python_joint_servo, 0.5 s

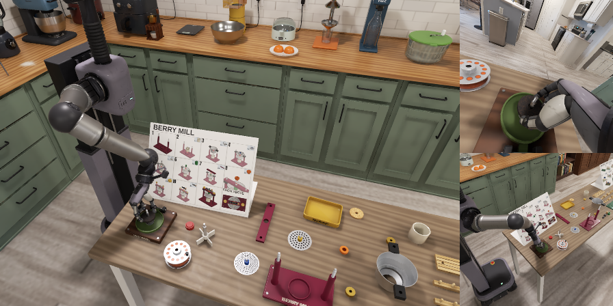R joints 119 47 23 114 61 76 6, 452 -329 62, 40 -12 -91, -28 -96 0, 26, tips 13 13 105, 12 66 105, 5 36 57, -8 34 52. Torso joints 807. Base. Camera 1037 -807 921, -36 68 -64, 89 46 -1
arm.servo_j([2.078, 0.813, 0.405, 1.990, 1.060, 1.335, 0.113])
arm.gripper.move(0.026)
arm.move_thumb(0.013, 0.013, 0.105)
arm.move_index(0.012, 0.066, 0.105)
arm.move_middle(0.005, 0.036, 0.057)
arm.move_ring(-0.008, 0.034, 0.052)
torso.move(0.807)
base.move(0.000, 0.000, 0.000)

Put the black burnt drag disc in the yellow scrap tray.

arm.servo_j([2.329, 0.908, 0.402, 2.085, 1.169, 1.460, -0.041])
arm.gripper.move(0.011)
arm.move_thumb(0.013, 0.028, 0.102)
arm.move_index(0.014, 0.052, 0.103)
arm.move_middle(0.005, 0.036, 0.054)
arm.move_ring(-0.008, 0.035, 0.048)
